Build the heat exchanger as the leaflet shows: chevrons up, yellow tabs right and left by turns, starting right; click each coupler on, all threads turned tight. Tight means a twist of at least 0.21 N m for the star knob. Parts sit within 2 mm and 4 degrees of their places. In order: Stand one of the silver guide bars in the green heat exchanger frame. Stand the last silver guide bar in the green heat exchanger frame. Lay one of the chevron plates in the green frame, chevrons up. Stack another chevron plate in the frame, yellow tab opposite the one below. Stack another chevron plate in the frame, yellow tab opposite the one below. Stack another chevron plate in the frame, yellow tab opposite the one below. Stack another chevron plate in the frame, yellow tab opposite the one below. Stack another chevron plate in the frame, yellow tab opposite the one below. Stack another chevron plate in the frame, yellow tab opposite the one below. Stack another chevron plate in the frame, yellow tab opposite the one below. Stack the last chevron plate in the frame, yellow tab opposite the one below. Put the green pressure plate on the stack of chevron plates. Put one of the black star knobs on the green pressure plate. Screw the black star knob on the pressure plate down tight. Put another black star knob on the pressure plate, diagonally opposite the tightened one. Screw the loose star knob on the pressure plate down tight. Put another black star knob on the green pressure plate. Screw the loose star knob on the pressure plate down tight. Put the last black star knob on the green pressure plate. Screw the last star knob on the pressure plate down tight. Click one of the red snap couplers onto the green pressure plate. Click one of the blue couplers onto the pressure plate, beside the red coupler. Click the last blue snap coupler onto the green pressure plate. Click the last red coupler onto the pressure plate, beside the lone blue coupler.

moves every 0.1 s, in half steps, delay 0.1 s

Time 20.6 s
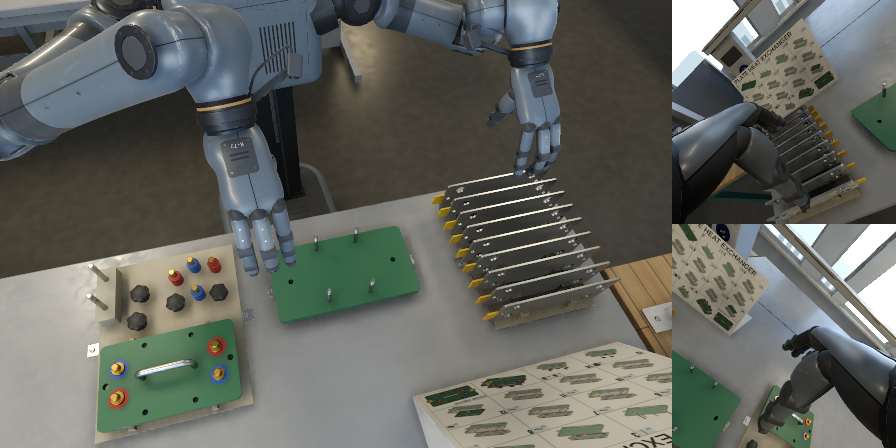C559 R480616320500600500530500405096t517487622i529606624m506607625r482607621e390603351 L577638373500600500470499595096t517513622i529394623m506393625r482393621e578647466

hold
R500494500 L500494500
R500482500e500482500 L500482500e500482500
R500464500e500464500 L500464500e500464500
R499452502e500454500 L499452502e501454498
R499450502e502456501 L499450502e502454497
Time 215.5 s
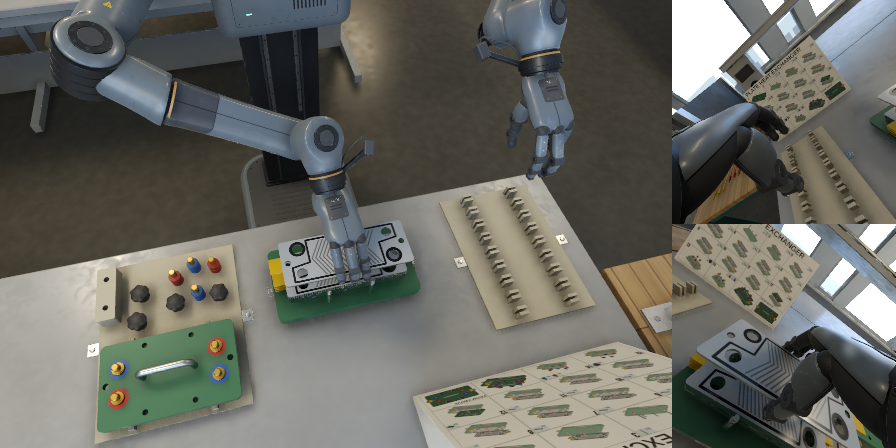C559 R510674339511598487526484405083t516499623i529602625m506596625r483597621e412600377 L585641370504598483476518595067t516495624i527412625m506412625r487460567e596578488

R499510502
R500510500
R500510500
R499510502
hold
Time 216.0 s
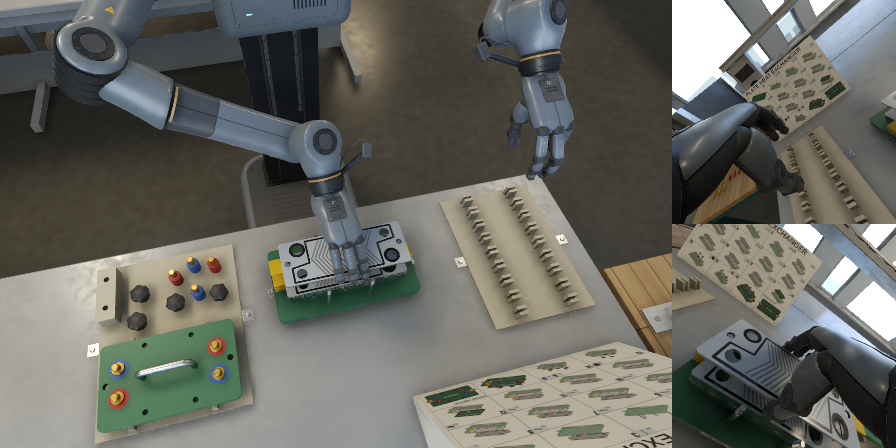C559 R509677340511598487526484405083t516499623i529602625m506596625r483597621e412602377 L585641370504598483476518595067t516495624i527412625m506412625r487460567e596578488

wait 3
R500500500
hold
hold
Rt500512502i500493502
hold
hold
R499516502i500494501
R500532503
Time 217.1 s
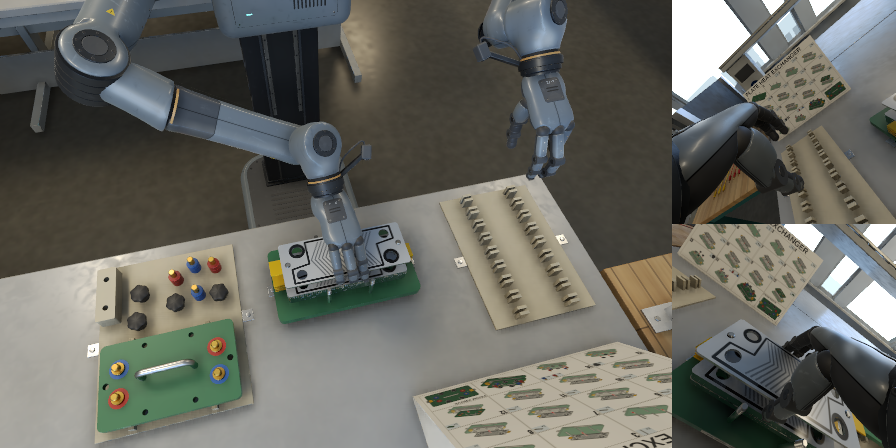C559 R509678340511598487526484405085t516498624i529602625m506596625r483597621e412602377 L585641370504598483476518595067t516495624i527412625m506412625r487460567e596578488

R500536503e509520502
R500528500e510510500
R499518502e504508501
R499510502t500512501i500497501m500497500r500498500e503504500
Rt500504500i500499500m500499500r500499500e500502500
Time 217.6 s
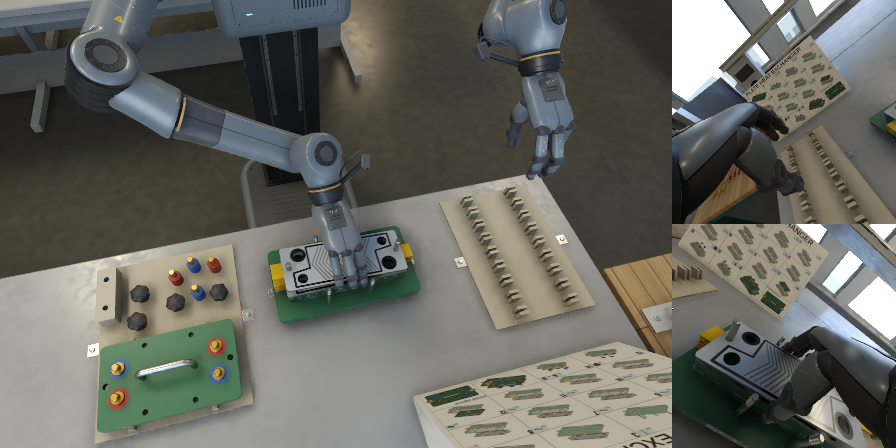C559 R510685340511599487526485405086t516496623i529602625m506596625r483596621e414606377 L585641370504598483476518595067t516495624i527412625m506412625r487460567e596578488

Rt500499500i500501500m500501500r500501500
Rt500498500i500501499m500501500r500502500
Rt500498501i500502499m500502500r500503500
Rt500499500m500503500r500503500
R500498500t501495499i500504499m500508500r499506500
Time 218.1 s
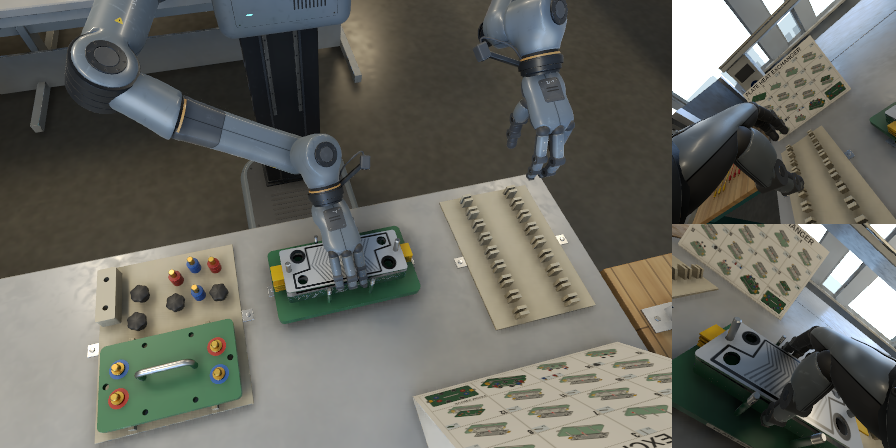C559 R509685340511599487526484405091t515492623i529601625m506598625r483599621e414606377 L585641370504598483476518595067t516495624i527412625m506412625r487460567e596578488

Rm500509500r499506500
Rm500506500r499506500
Ri500503499
Rr500501500
hold
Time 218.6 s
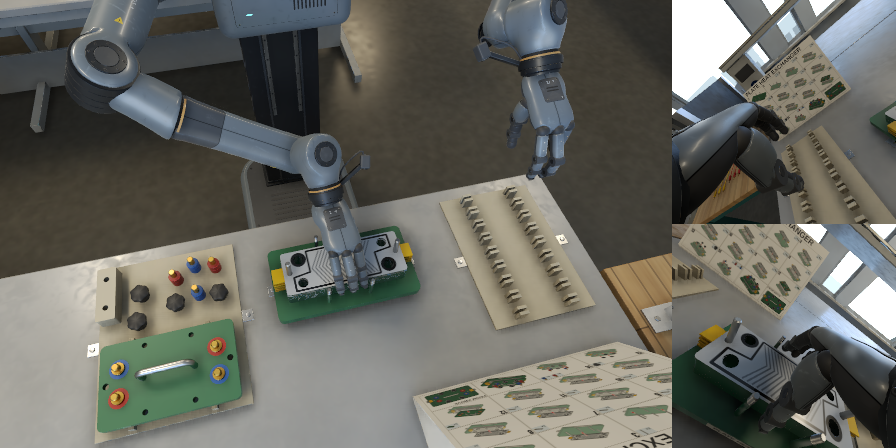C559 R509685340511598487526484405096t516487622i529605624m506607625r482607621e414606377 L585641370504598483476518595067t516495624i527412625m506412625r487460567e596578488

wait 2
R500496500
R500480500
R500458500
R498436499
R490426493t501502501i500497501m500497500r500497500e484450498
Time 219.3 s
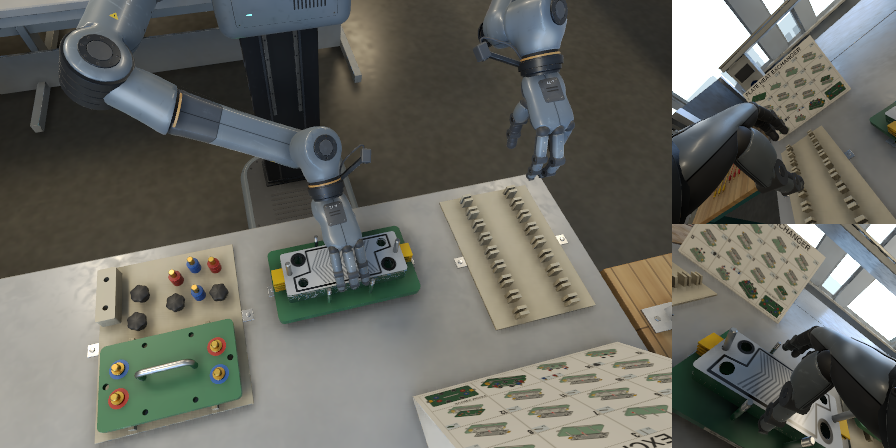C559 R509679340511598487526484405096t516487622i529606624m506607625r482607621e413604377 L585641370504598483476518595067t516495624i527412625m506412625r487460567e596578488

R464440475503500502500t500508502i499492501m500492500r501492500
R436462455505500504500t500511502i499489501m500489500r501488500
R416486442506502502500t500513501i499488500m500489500r501489500
R408498436506502502500i499489500m500489500r501489500e437480518
R406504435506500502500i499489500m500489500r501488500e443480520
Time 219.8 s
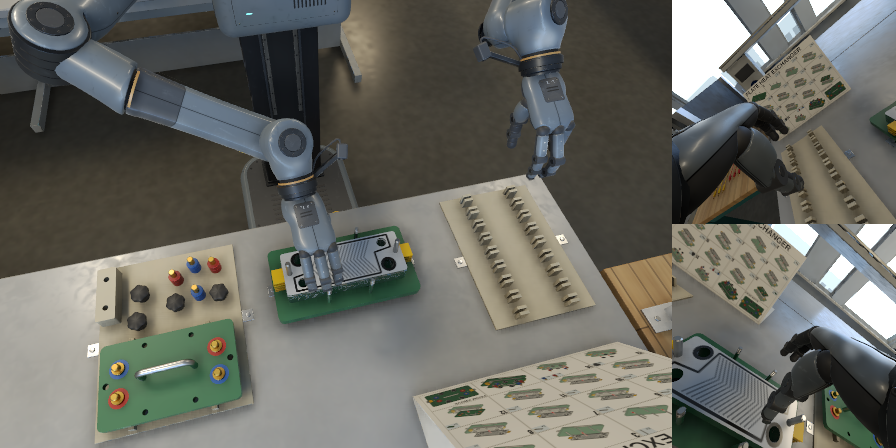C559 R495668330510599490526488404077t517499624i528591625m506594625r483593621e402594379 L585641370504598483476518595067t516495624i527412625m506412625r487460567e596578488

R408502436506500502500i499489500m500488500r501489500e447482521
R408502436506502505500t500503498i499489500m500488500r501488500e456484519
R408504436506502505500t500508500i499494500m500489500r501490500e468484516
R408506436506502502500t500511500i500495500m500494500r500495500e471486516
R408502436506502502500t500511500i500497500m500496500r500497500
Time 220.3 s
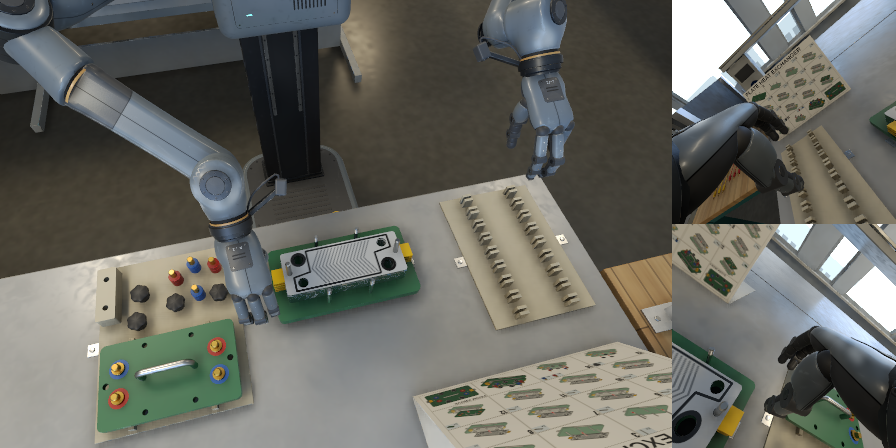C559 R470669313507600496525494403051t517508624i526577625m506576625r485575621e389590384 L585641370504598483476518595067t516495624i527412625m506412625r487460567e596578488

R405502437505502504500t500510500i500497500
R408504436505500504500t500502499i500496499m500498499
R408510436506500502500t500501500i500499500m500500499e499494502
R410514440t500502500e504496498
R420520450502502501500
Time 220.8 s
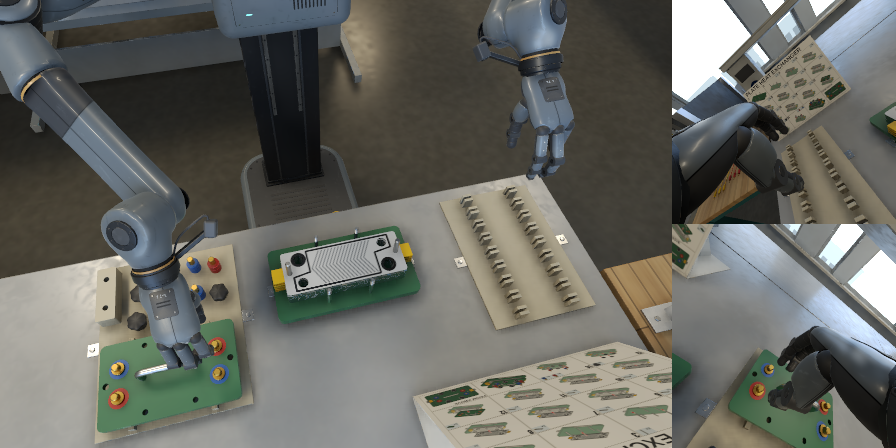C559 R445671297505600501525500403039t517517624i526572625m506573624r485574621e385587386 L585641370504598483476518595067t516495624i527412625m506412625r487460567e596578488

R434524461
R455520474
R474512485
R490502493
hold
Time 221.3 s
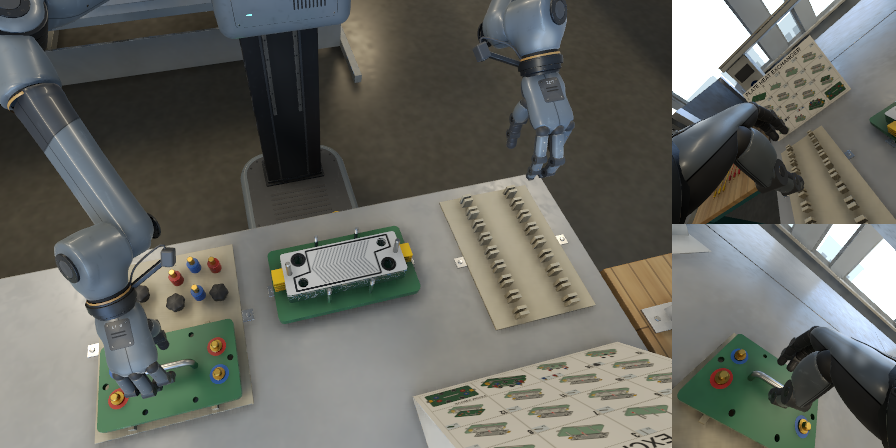C559 R432676289505600502524500403037t517520624i526573625m506574624r485574621e386590385 L585641370504598483476518595067t516495624i527412625m506412625r487460567e596578488

R500500500
hold
hold
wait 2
R500510500
R499522502
